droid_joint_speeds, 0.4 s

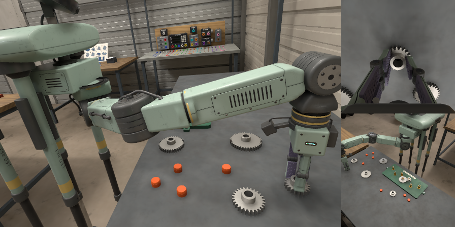R joints 50 102 -84 55 -83 101 -160, 833 -243 31, 0 0 -100, -23 -97 0, 28. Torso joints 566. Base. Camera 639 -640 387, -19 89 -41, 98 16 -11

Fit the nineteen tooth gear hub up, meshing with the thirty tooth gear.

[-0.01, 0.20, 0.11, 0.06, 0.13, 0.21, 0.10, 0.85, 0.000, 0.000, 0.000, 0.000]
